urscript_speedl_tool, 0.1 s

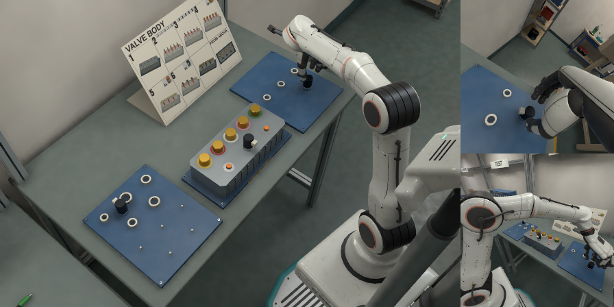R 276 1142 1177, 0 100 0, 67 0 74, 47, tips 21 32 177, 34 100 178, 9 101 178, -14 57 93, -30 56 85. Base. Camera 1224, 0 81 59, 100 0 0

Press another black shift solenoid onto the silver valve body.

speedl(in_tool([0.002, -0.001, 0.073, 0.00, -0.01, -0.06]), a=5)
rq_move(166)
set_thumb([0.000, 0.000, 0.000])
set_index([0.000, 0.000, 0.000])
set_middle([0.000, 0.000, 0.000])
set_ring([0.000, 0.000, 0.000])
set_little([0.000, 0.000, 0.000])
set_base([0.000, 0.000, 0.00])
